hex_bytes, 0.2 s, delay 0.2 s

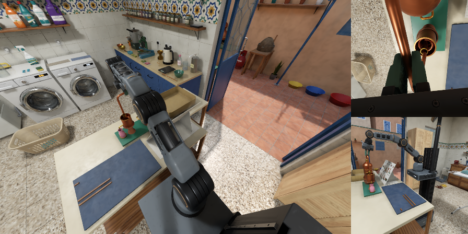R -309 420 630, -7 97 23, 67 21 -72, 11. Base. Camera 1613, 0 72 70, 100 0 0

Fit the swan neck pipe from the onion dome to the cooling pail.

7FC7FC801800800800FFF800800800
